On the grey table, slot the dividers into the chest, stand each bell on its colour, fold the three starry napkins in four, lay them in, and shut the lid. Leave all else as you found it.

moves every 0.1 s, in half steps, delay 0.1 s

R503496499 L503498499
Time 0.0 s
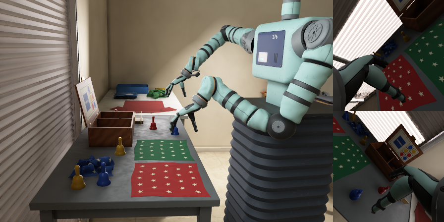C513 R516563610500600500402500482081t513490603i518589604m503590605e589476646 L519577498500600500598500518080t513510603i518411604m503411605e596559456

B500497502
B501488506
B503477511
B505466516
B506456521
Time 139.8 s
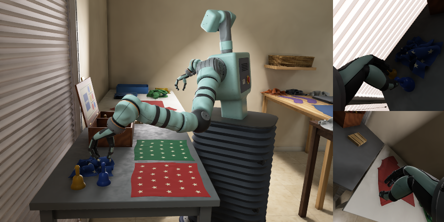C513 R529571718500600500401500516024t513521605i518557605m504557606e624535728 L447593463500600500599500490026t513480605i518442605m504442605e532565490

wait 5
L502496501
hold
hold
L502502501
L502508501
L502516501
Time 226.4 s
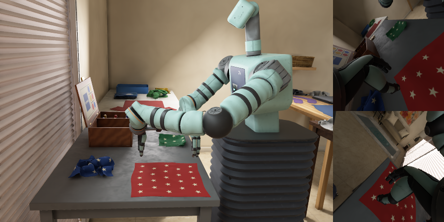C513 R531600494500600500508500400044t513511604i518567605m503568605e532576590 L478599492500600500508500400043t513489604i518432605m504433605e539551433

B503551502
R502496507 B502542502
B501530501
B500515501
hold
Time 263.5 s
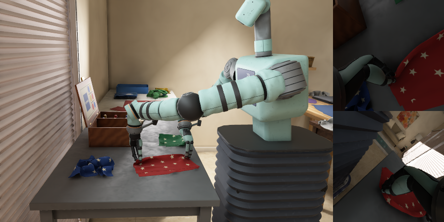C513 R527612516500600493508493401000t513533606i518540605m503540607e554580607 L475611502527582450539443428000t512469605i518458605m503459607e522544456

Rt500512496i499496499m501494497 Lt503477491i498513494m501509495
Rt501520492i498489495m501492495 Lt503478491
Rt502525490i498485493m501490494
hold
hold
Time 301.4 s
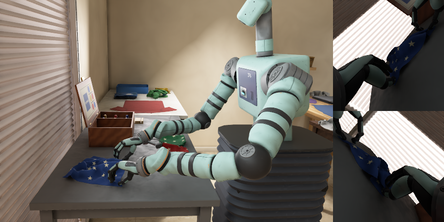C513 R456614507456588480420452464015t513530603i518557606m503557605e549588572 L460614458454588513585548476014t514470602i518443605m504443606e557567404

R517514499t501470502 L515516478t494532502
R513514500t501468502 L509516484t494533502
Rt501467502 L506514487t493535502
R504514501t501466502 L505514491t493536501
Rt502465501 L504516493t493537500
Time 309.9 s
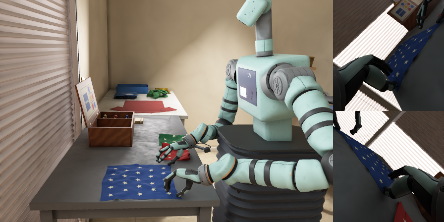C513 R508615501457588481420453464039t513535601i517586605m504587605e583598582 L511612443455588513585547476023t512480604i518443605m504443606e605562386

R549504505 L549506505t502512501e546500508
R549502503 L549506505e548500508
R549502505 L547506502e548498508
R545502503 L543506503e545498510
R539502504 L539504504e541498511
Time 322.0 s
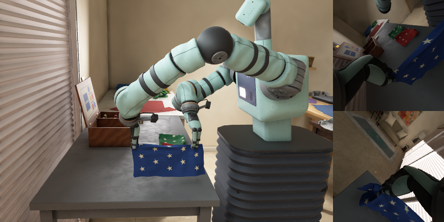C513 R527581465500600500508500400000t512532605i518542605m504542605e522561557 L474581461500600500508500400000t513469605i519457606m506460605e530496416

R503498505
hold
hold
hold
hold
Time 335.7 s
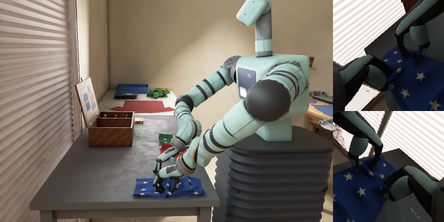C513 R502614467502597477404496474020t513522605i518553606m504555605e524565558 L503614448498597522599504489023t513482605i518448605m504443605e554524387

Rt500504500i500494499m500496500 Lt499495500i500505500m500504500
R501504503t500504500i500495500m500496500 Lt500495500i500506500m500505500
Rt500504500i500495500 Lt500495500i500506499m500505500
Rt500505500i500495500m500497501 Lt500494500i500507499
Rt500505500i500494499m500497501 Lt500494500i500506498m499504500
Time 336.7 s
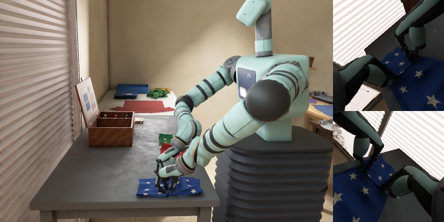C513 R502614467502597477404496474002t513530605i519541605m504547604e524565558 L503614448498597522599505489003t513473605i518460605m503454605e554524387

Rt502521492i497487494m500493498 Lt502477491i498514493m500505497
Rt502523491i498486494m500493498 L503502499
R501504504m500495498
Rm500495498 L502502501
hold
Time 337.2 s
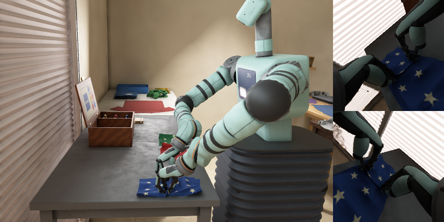C513 R502614467502597477404496474000t513530605i517541605m504544604e524565558 L503614448498597523599505489000t513470605i518459605m503456604e554524387

hold
hold
Ri499485493
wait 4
R499506504
hold
R501504504
hold
hold
R501490504 L502490501
R501474504 L502474501
R499454502 L502452501
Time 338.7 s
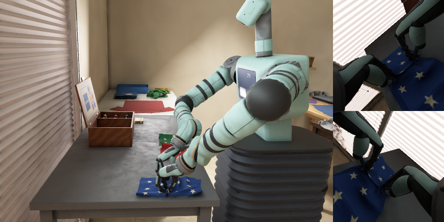C513 R502612467502597477403496474000t512531605i517541605m503542604e524564558 L503612448498597523599504489000t513470605i518459605m503456604e555522386

R503438503 L504436501
R503430503e484474499 L503430503
R501428503e482470497 L501428503
R499428504e484472497 L499428504
R495430509e484472499 L495430509
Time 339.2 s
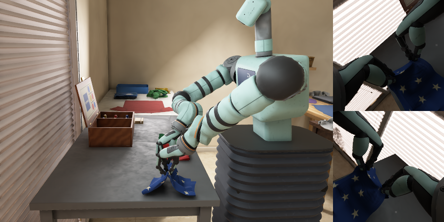C513 R502595467502597477403496474000t512531605i517541605m503542604e520559559 L503595448498597522599505489000t513470605i518459605m503456604e558511385

R485440521 L485440522
R475450534e490486512 L472450535e470466524
R465466546e488482540 L465468546
R460484555e486480552 L461482553
R458492556 L458490556
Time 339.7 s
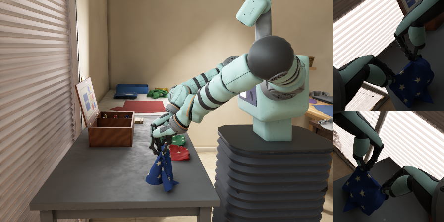C513 R495583475502597477403496474000t512531605i517541605m503542604e516553564 L496583456498597522599504489000t513470605i518459605m503456604e554501389

R458494556 L458494556500500500500
R458494554 L458494554
R458496554 L458496554
R458496556 L458496554502500501500
R457494558 L458496556
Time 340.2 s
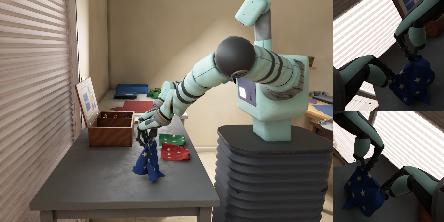C513 R482582491502597477404496474000t512531605i517541605m503542604e516551579 L483582471499597523599504489000t513470605i518459605m503456604e539502401

R458494556499500502500 L458494554e458500556
R458494554 L460494555
R458496554 L461494553
R458496556 L459496552
R458494554 L458496554
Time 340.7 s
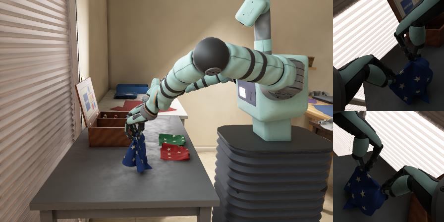C513 R470581506501597477404495474000t512531605i517541605m503542604e517548591 L471582487499597523599503489000t513470605i518459605m503456604e528502416

R459494552 L458494554
R459494552 L459494552e477504562
R459496552498502499500 L459496550e478508564
R458494554 L459496552e480516565
R458494554 L459494552502500501500e485516562
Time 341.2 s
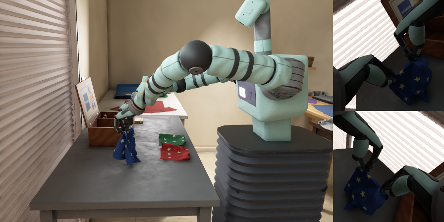C513 R456581522502597476403495475000t512531605i517541605m503542604e520545601 L458581503499597523599503489000t513470605i518459605m503456604e520505437

R462494547 L462494547
R469494541 L469496539501500503500
R479496527 L479496527
R486496517 L487496515
L496496505
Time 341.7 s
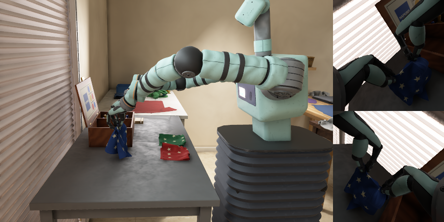C513 R448580532502597476403495475000t512531605i517541605m503542604e521543604 L449581513499597524599504489000t513470605i518459605m503456604e518508448

hold
hold
hold
hold
hold
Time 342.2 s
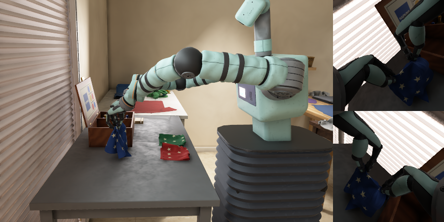C513 R448580532502597476403495475000t512531605i517541605m503542604e521543604 L449581514499597524599504489000t513470605i518459605m503456604e518509448

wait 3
R503496497 L504498495
hold
R503496497
L503496497
hold
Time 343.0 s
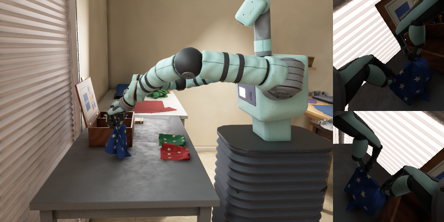C513 R448580532502597476403495475000t512531605i517541605m503542604e521543603 L449581513499597524599504489000t513470605i518459605m503456604e518509448

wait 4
R501490498 L503490497
R497482495500498500500 L500480494
R494472492 L497470491
R495466490 L495464490
R495466488 L497464491
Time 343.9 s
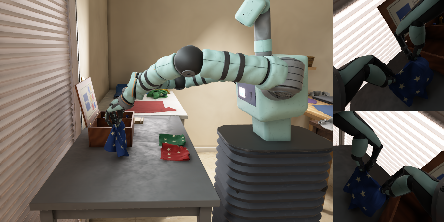C513 R447577531502597476404495474000t512531605i517541605m503542604e520541602 L448577512499597524599504489000t513470605i518459605m503456604e518507447

R495470490 L497468491
R496476492 L498476493
R499484496 L499484496
R501490498 L501490496
hold
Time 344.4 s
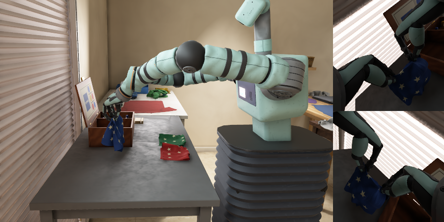C513 R445571529502597476404496474000t512531605i517541605m503542604e518538600 L447571510499597524599504489000t513470605i518459605m503456604e519504445

hold
hold
hold
R503496499
hold
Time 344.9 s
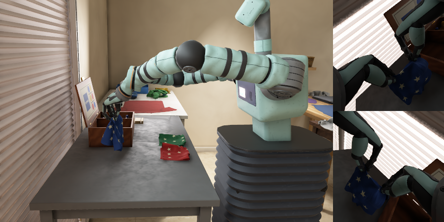C513 R445570529502597476404495474000t512531605i517541605m503542604e517538600 L447570510499597524599504489000t513470605i518459605m503456604e519504445

hold
hold
hold
R496498499 L496500499
R488502498 L488502498502500501500
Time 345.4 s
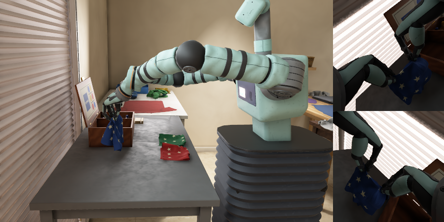C513 R445570529502597476404495474000t512531605i517541605m503542604e517538600 L447570510499597524599504489000t513470605i518459605m503456604e519504445

R478506495498500499500 L480504498
R474508496 L474508496501500503500
R482514497501500504500 L482514497500500506500e494522519
R496518499499500510500 L494520498500498508500
R515520500498500512500 L515518500499498510500
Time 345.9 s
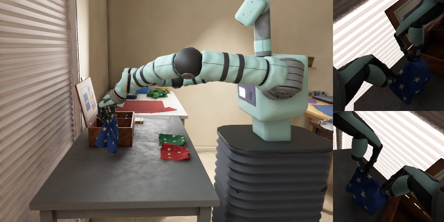C513 R439573529501597476404495474000t512531605i517541605m503542604e516539596 L441573510497597525599506489000t513470605i518459605m503456604e518509448

R531516501499500510500e514516523 L532518504498500512500
R537514501499500510500 L537516501498500512500
R537514501499500510500 L538514499500500508500
R537514501500500508500 L539514502500500508500
R537514501500500508500 L539514502500500508500
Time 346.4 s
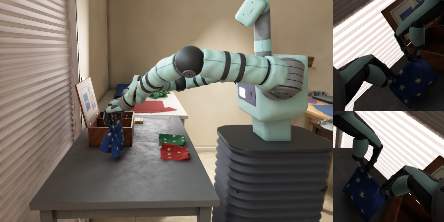C513 R446579529491596474405484474000t512531605i517541605m503542604e521544603 L447579510488596524598515489000t513470605i518459605m503456604e518508445

R537514503500500508500 L537514501500500508500
R537512501500500508500 L537514501500500508500
R537512501500500508500 L537514501500500508500e501514490
R537514501500500506500 L537512501500500508500
R537514501500500506500 L537514501500500506500
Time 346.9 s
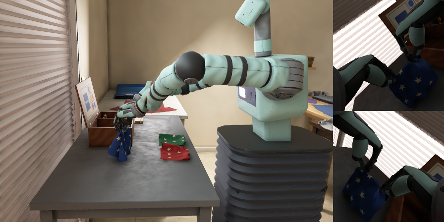C513 R455583530483595474406476474000t512531605i517541605m503542604e527550609 L457583511479595523597524489000t513470605i518459605m503456604e518512440

R535514502500500508500 L537516503500500506500
R535514502500500508500 L535514502500500508500
R535516501498500506500 L535514501500502508500
R535518501498500506500 L535518501500500506500
R534520500500500506500 L533520502500500506500
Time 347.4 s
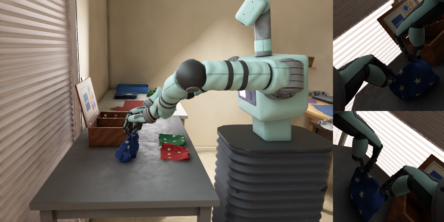C513 R465588531477593473408470475000t512531605i517541605m503542604e534557613 L466588512473593523595531489000t513470605i518459605m503456604e519518437

R531522501500500506500 L531522501498500506500e499524504
R531522501500500506500 L531522501498500506500e500522506
R531522501500500506500 L529522503500500506500e501528503
R529522501 L529524501500500506500e502530501
R529524501499498504500 L529526501
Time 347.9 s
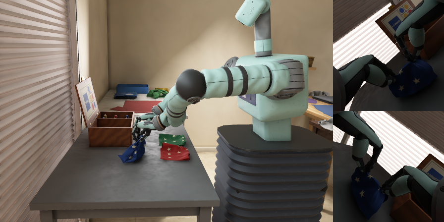C513 R473595531471592473410464475000t512531605i517541605m503542604e542564615 L474595513467592522593536489000t513470605i518459605m503456604e519525437

R527526502500500506500 L527526500501500504500
R525528501500500506500 L525526501500500506500
R523528499498500506500e523516501 L525528501498500506500
R523528501500500506500e523516499 L525530501498500506500
R525528501501500504500 L523528501500500506500
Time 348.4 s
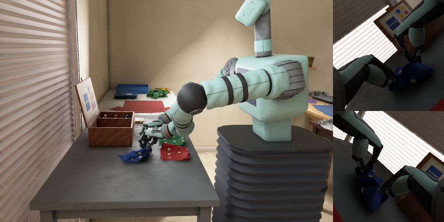C513 R480603532466590472412459475000t512531605i517541605m503542604e550570616 L481603513463590522591540488000t513470605i518459605m503456604e520534437

R523524501499500504500 L523524501501500504500e511540499
R519520500499500504500 L521520500501500504500e513542492
R515514498 L515514498e511532493
R511508499 L511508499
R506502500
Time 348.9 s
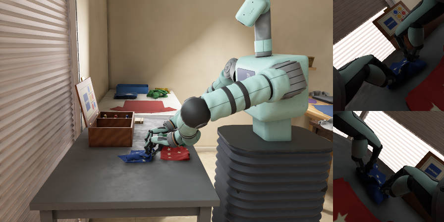C513 R485610532463589472414456475000t512531605i517541605m503542604e556575616 L486610514459588522589544489000t513470605i518459605m503456604e523545437

R504498499501500503500
hold
R503496499500500500500
hold
R500496500
hold
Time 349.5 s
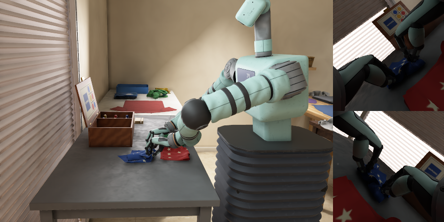C513 R485610532463589472414456475000t512531605i517541605m503542604e557576616 L487610514459588522589544489000t513470605i518459605m503456604e523545437

hold
hold
hold
R503498499
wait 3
R496488499499500497500 L496488499498500499500
R490478497497498495500 L490476497497498497500
R485468495498496493500 L487464496496496492500
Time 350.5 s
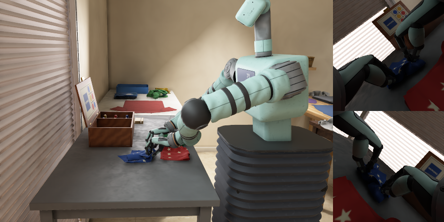C513 R485609532464589472413457475000t512531605i517541605m503542604e555574616 L486609514459589521589544488000t513470605i518459605m503456604e523543436

R481460494496496492500 L481454494495496490500e488454498
R477454493495496490500 L479450493493496489500e487446500
R475454494495496490500 L479446493493496489500e489446501
R475456494495496490500 L477448493495496490500e489448501
R473456492493496489500 L475448492495496490500
